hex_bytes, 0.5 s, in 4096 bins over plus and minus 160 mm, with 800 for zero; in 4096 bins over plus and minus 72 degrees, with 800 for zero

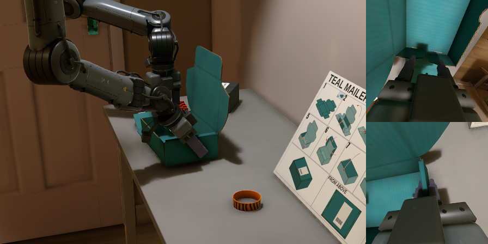R 23 669 1537, 55 81 19, 33 0 -94, 14. L -76 625 1742, 1 100 0, -94 1 -33, 59. Base. Camera 706, -1 36 93, 100 4 0

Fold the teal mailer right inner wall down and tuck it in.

7CD80384780B7FD7FDEF78008008008008008005FC7FF7FC7FF
